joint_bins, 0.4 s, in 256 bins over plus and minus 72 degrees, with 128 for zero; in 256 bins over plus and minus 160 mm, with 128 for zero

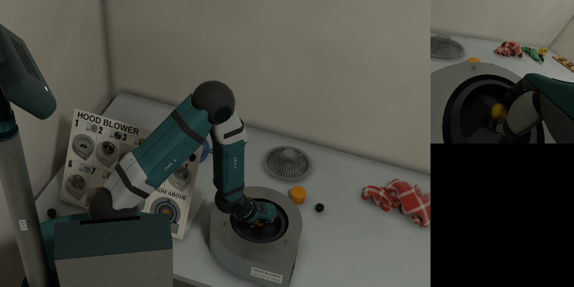R joints 70 42 134 -36 24, 237 -408 91, 26 0 -97, 2 -100 0, 15, tips 14 26 124, 16 66 125, 7 45 62. Torso joints 727. Base. Camera -961 -40 1569, 72 -13 -68, -15 -99 4

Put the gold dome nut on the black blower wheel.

128 129 130 123 136 51 126 117 130 127 137 130 128 128 128 128 128 128 128
